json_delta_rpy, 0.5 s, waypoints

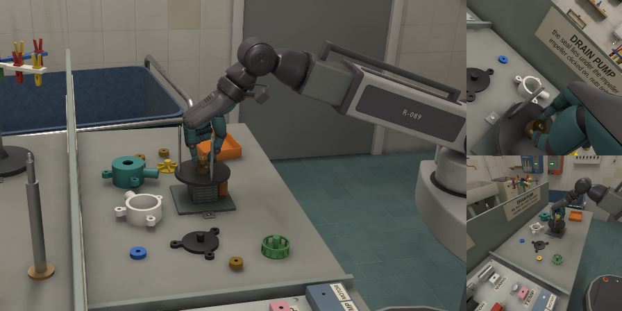R 673 100 100, 0 1 -100, 98 22 0, 1, tips 15 32 122, 16 64 122, 7 33 76, -8 29 69, -17 30 59. Base. Camera 734 1309 667, -9 -90 -42, -100 8 4

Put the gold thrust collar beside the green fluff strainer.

{"arm": {"position": {"x": -2.1, "y": 5.1, "z": 75.4}, "grip": 0.00, "thumb": {"thumb_x": 0.4, "thumb_y": 9.1, "thumb_z": -2.6}, "index": {"index_x": 1.1, "index_y": -7.9, "index_z": -1.8}, "middle": {"middle_x": 0.0, "middle_y": -0.6, "middle_z": -4.1}, "ring": {"ring_x": 0.0, "ring_y": -0.6, "ring_z": -4.4}, "little": {"little_x": 0.7, "little_y": 0.5, "little_z": -0.9}}, "base": {"forward": 0.1, "left": 0.1, "turn_left": 0.0}}
